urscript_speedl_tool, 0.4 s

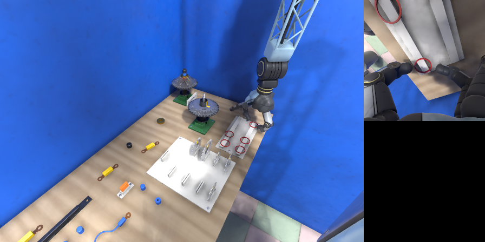R 329 583 642, 0 100 0, -45 0 89, 50, tips 0 -38 160, 30 124 157, 0 35 161, -30 125 157. Camera 597, -1 66 75, 100 1 0

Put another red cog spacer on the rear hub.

speedl(in_tool([0.000, 0.001, 0.009, 0.00, 0.00, 0.00]), a=5)
rq_move(173)
set_thumb([0.000, 0.002, -0.002])
set_index([0.000, 0.000, 0.000])
set_middle([0.000, -0.002, -0.003])
set_ring([0.000, 0.000, 0.000])
